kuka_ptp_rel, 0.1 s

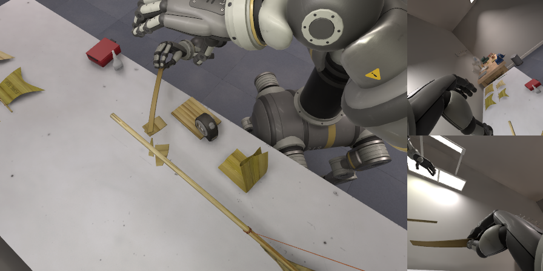R joints 38 36 -43 108 41 30 16, 612 -32 843, 56 82 -13, 42 -14 90, 0, tips 13 34 104, 18 42 105, 3 42 105, -10 38 102, -23 40 92. L joints 53 102 16 120 118 -51 3, 572 273 1206, 37 -26 -89, -74 50 -45, 66, tips 12 0 104, 18 -79 105, 4 -78 106, -11 -79 102, -23 -80 90. Torso joints 126. Camera 578 566 1466, -8 -48 -87, -99 14 1

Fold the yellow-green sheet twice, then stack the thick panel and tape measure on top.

R: PTP_REL {A1 -0.72, A2 -0.82, A3 0.82, A4 -1.28, A5 -1.55, A6 2.37, A7 -2.32}
L: GRIP(66.1)
